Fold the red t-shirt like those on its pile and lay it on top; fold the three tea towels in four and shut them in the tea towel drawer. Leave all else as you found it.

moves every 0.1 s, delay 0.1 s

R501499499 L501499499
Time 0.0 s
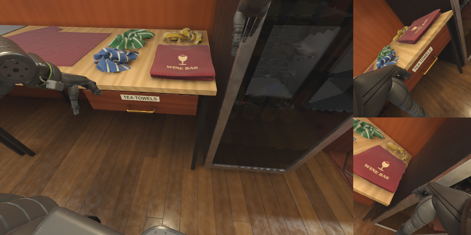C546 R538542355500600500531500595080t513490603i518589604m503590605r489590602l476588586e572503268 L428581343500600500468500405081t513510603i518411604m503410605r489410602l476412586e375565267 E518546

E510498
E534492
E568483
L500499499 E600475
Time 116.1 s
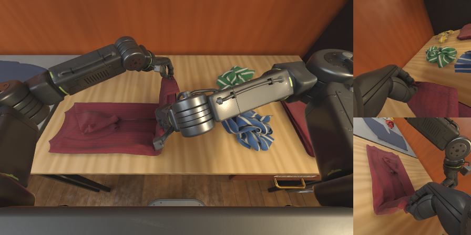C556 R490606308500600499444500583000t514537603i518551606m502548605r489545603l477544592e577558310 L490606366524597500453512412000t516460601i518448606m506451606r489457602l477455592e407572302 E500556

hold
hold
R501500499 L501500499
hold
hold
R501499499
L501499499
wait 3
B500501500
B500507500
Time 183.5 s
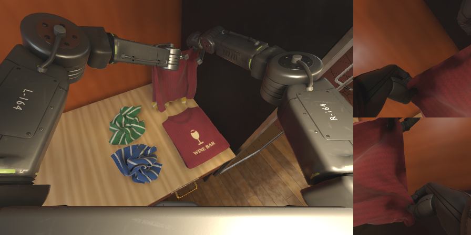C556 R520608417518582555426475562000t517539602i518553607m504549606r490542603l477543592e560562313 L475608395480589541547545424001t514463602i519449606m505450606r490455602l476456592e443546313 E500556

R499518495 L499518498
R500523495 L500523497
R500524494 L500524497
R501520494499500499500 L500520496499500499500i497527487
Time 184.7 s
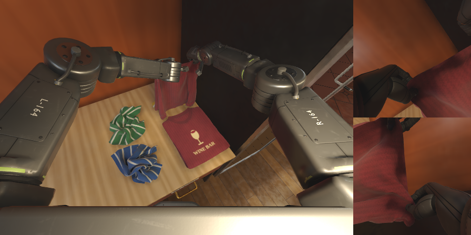C556 R521623414521585548425483563000t517539602i518553607m504549606r490542603l477543592e557569312 L477623392483593533549537421001t514463602i519449606m505450606r490455602l476456592e444556314 E500556

R506505485494501497500 L504506487494500497500e500499500
R505504484494501497500 L505504487494500497500
R506503484494501497500 L505503487494500497500
R506502485495500497500 L505502487495500497500
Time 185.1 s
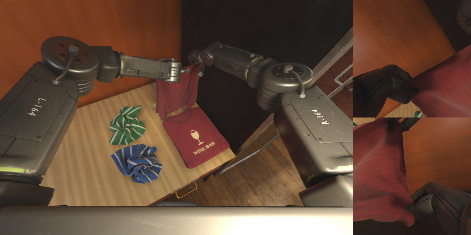C556 R523625410524587542425489565000t517538602i518553607m504549606r490542603l477543592e560568312 L479625388487595527550530419001t514464602i519449606m505450606r490455602l476456592e444555314 E500556

R505501486495500497500 L504501488495500497500
R505501487496500498500 L504501488496500498500
R504500487496500498500 L504500489496500498500
R504500488e505495501 L503500490497500499500
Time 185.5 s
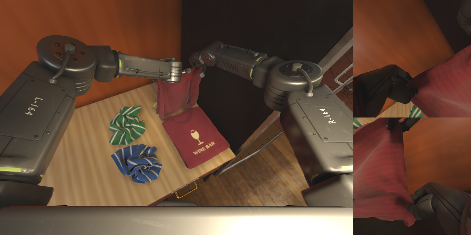C556 R525626406526589538424495565000t517538602i518553607m504549606r490542603l477543592e564566311 L480626384489597522551524418001t514464602i519449606m505450606r490455602l476456592e442555314 E500556

R504500490497500498500 L503499491497500499500
R503499491 L502499492497500499500
R502499492498500499500 L502499494
L501499495
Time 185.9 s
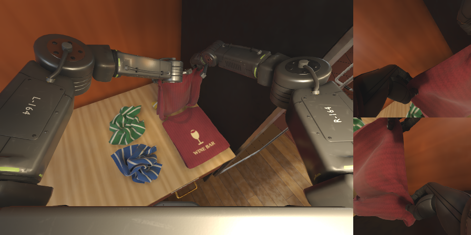C556 R526626404528589535424498565000t517538602i518553607m504549606r490542603l477543592e566564311 L481626382490598519551521417001t514464602i519449606m505450606r490455602l476456592e442554314 E500556

R501499495
R501499496499500500500 L500499497
hold
hold
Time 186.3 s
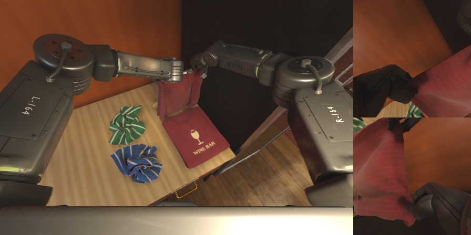C556 R526626403528590534424499565000t517538602i518553607m504549606r490542603l477543592e567564311 L482626381491598518551520417001t514464602i519449606m505450606r490455602l476456592e442554314 E500556

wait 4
L500499498500500499500
R500499497 L500499497
R500499496 L500500496499500499500
R501500495499501499500 L500501495
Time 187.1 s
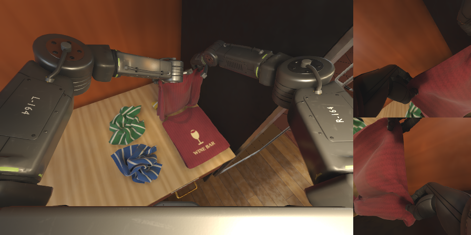C556 R526626403528590534424499565000t517538602i518553607m504549606r490542603l477543592e567564311 L482626381491598518551520416001t514464602i519449606m505450606r490455602l476456592e441554314 E500556

R501501494 L501501495
R502502492498500499500 L501502494498499499500
R502502491498500499500 L502503493
R503503490498500499500 L502503491497500499500
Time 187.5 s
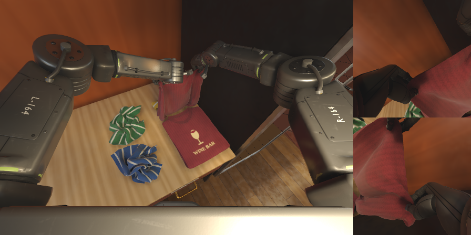C556 R527627402529590533424500565000t517538602i518553607m504549606r490542603l477543592e568563311 L482626380492598517551519416001t514464602i519449606m505450606r490455602l476456592e441554313 E500556

R504504489497500498500 L503504490497500498500
R504505488497500498500 L504505489497500498500
R505506487497500498500 L504506488497500498500e503501501
R505507486496500498500 L505507486496500498500
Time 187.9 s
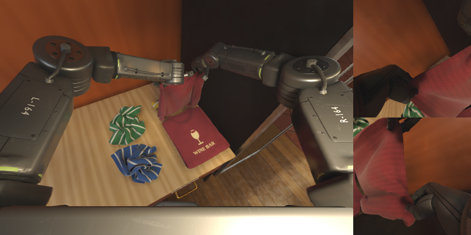C556 R528628399530591530424503565000t517538602i518553607m504549606r490542603l477543592e570563311 L483628378493599514552515416001t514464602i519449606m505450606r490455602l476456592e441555313 E500556

R506508484496500498500 L506509485496500498500
R506509483495500498500 L506510484496500498500
R507510482495500498500 L507511483495499497500
R507511481495501497500 L507511482495499497500
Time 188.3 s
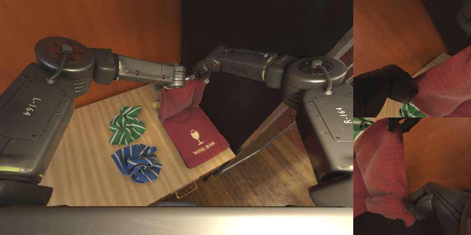C556 R530631395532591527424507565000t517538602i518553607m504549606r490542603l477543592e572563310 L485631373495599510552511415001t514464602i519449606m505450606r490456602l476456592e441556314 E500556

R507512481495501497500 L507512482495500497500
R508513481495500497500 L507512482495500497500
R508513481495500498500 L508513481495500497500
R508513481495500498500 L508513481495500498500
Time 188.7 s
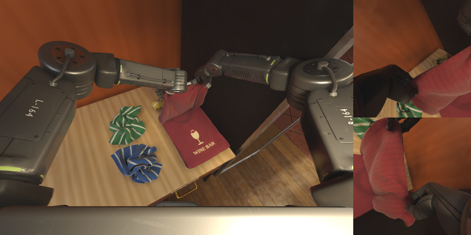C556 R533635390534591521425513565000t517538602i518553607m504549606r490542603l477543592e575564309 L488635368498600504553505415001t514464602i519449606m505450606r490456602l476456592e441558314 E500556

R508514480 L508514480
R509515479e509502497 L508514480498500499500
R509516479 L509515480
R509516479 L509516479
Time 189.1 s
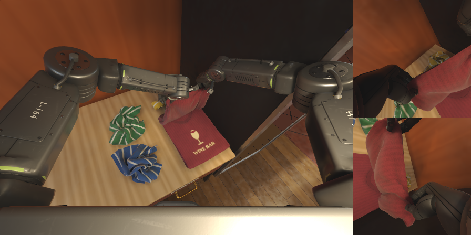C556 R535640384536592518425517564000t517538602i518553607m504548606r490542603l477543592e579564308 L491640362500600500553500415001t514464602i519449606m505450606r490456602l476456592e442561313 E500556

R509517478 L509517479e508508499
R510518478 L509517479
R510518478 L510518478
R510518478 L510519478
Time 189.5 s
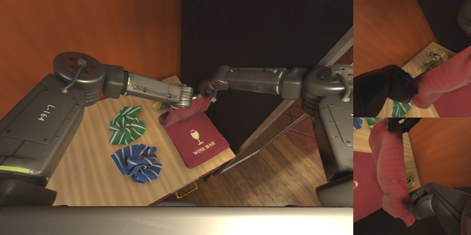C556 R538646378536592518425517564000t517538602i518553607m504548606r490542603l477543592e583565306 L494645356501600500553500415001t514464602i519449606m505450606r490456602l476456592e444563313 E500556

R509519478 L510519478
R510520478 L509519478
R510519478 L510519478
R510519478 L510519478
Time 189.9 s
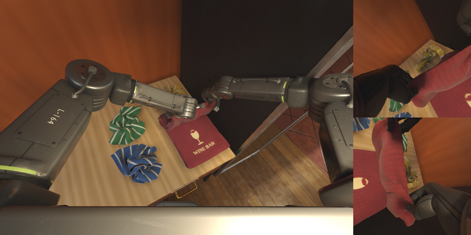C556 R542652371536592518425517564000t517538602i518553607m504548606r490542603l477543592e588568303 L497652350500600500552500415002t514464602i519449606m505450606r490456602l476456592e447568313 E500556

R509519478 L510519478
R510519478 L510519478e513514496
R509519478 L510519478e514512496
R510519478 L509519478e513514495
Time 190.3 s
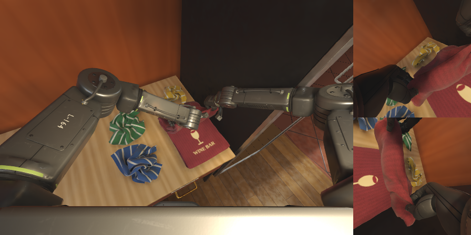C556 R545658365536592518425517564000t517538602i518553607m504548606r490542603l477543592e592572299 L501658343501600500553500415002t514464602i519449606m505450606r490456602l476456592e451573312 E500556

R509519479 L510518478e510518494
R510518479 L509518479e508523492
R509518479 L510518479e509520492
R510518479 L510518479e512517492
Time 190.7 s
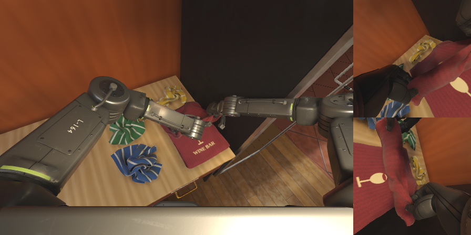C556 R548665358536592518425517564000t517538602i518553607m504548606r490542603l477543592e595576296 L504664337501600500553500415002t514464602i519449606m505450606r490456602l476456592e454578310 E500556

R510518479 L510518479e514514493
R510518479 L510517479e514513493
R510517480 L509517480e514511493
R509515482 L509515482
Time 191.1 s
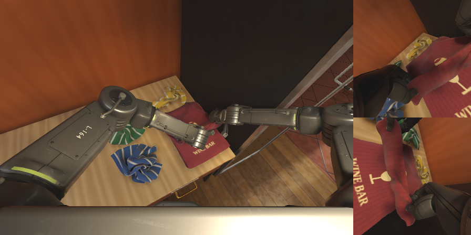C556 R552671352536592518425517564000t517538602i518553607m504548605r490542603l477543592e598579292 L508670331500600500552500415002t514464602i519449606m505450606r490456602l476456592e458583308 E500556

R508514484 L507514484
R507513485 L507513484
R506511486 L506511486
R505510487 L506510487
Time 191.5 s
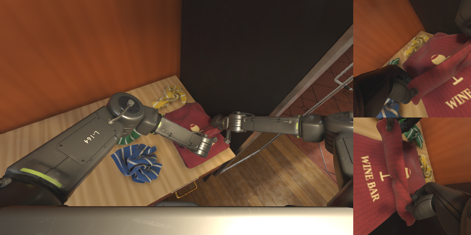C556 R554676347536592518425517564000t517538602i518553607m504548605r490542603l477543592e600583289 L511675326500600500552500415002t514464602i519449606m505450606r490456602l476456592e462586305 E500556

R505508489 L505508489
R504508490 L504507490
R503506492 L502506492
R502505494 L502505494
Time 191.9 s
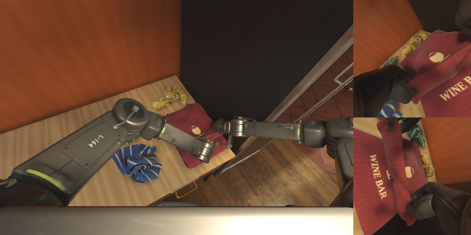C556 R556679344536592517425517564000t517538602i518553607m504548605r490542603l477543592e602585286 L513678322500600500552500415002t514464602i519449606m505450606r490456602l476456592e465589303 E500556

R501503495 L501503495
R501502496 L501502496
hold
hold
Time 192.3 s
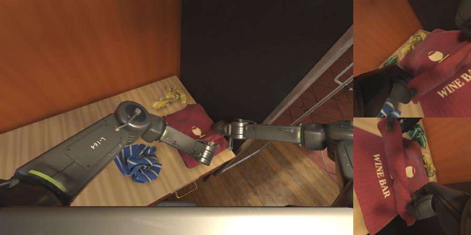C556 R557680342536592517425517564000t517538602i518553607m504548605r490542603l477543592e602586285 L514680321500600500552500415002t514464602i519449606m505450606r490456602l476456592e466591302 E500556

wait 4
R498498499 L497500499
hold
hold
hold
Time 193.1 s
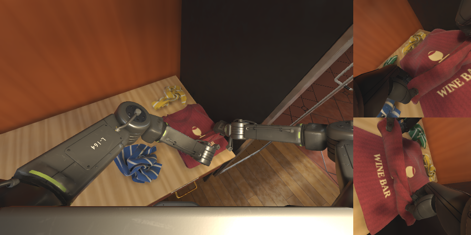C556 R557680342536592517425517564000t517538602i518553607m504548605r490542603l477543592e602586285 L513680321500600500552500415002t514464602i519449606m505450606r490456602l476456592e465591302 E500556

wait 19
L498499499
R497499500 L497499500 B499499500
R495499502 L495499502e499496502 B497497500
R493499504 L493499504 B495494500
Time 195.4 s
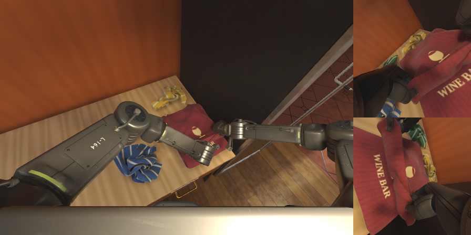C556 R557680342536592517425517564000t517538602i518553607m504548605r490542603l477543592e602586285 L513680321501600500552500415002t514464602i519449606m505450606r490456602l476456592e465591302 E500556

R492499505 L492499504 B494493500
R492499505 L491499505 B494493500
R492499505 L491499506 B495494500
R492499505 L491499505 B496496500
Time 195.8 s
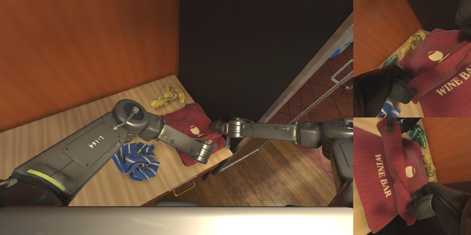C556 R554680344536592517425517564000t517538602i518553607m504548605r490542603l477543592e600586287 L510680323501600500552500415002t514464602i519449606m505450606r490456602l476456592e463590304 E500556

L493499504 B498498500
R496500501
hold
hold
